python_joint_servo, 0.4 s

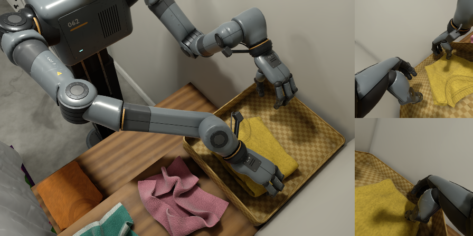R joints 87 18 -83 51 51 -36 65, 806 94 1248, 28 22 -94, 93 19 32, 48, tips 16 15 123, 26 79 125, 6 79 124, -15 79 121. L joints 36 21 1 111 16 -89 13, 658 254 1327, 31 -2 -95, -95 5 -31, 48, tips 17 -15 124, 26 -79 124, 6 -79 125, -15 -79 121. Torso joints 866. Base. Camera 825 -262 2010, -36 33 -87, 64 77 2
right.servo_j([1.519, 0.312, -1.455, 0.890, 0.892, -0.624, 1.133])
right.gripper.move(0.048)
right.move_thumb(0.016, 0.015, 0.123)
right.move_index(0.026, 0.079, 0.125)
right.move_middle(0.006, 0.079, 0.124)
right.move_ring(-0.015, 0.079, 0.121)
left.servo_j([0.628, 0.358, 0.009, 1.933, 0.271, -1.560, 0.235])
left.gripper.move(0.048)
left.move_thumb(0.017, -0.015, 0.124)
left.move_index(0.026, -0.079, 0.124)
left.move_middle(0.006, -0.079, 0.125)
left.move_ring(-0.015, -0.079, 0.121)
torso.move(0.866)
base.move(0.000, 0.000, 0.000)

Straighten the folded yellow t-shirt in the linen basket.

right.servo_j([1.529, 0.347, -1.448, 0.959, 0.863, -0.670, 1.165])
right.gripper.move(0.049)
right.move_thumb(0.016, 0.014, 0.123)
right.move_middle(0.006, 0.080, 0.124)
left.servo_j([0.629, 0.359, 0.008, 1.915, 0.271, -1.544, 0.232])
left.gripper.move(0.049)
left.move_index(0.026, -0.080, 0.124)
left.move_middle(0.006, -0.080, 0.125)
left.move_ring(-0.016, -0.079, 0.121)
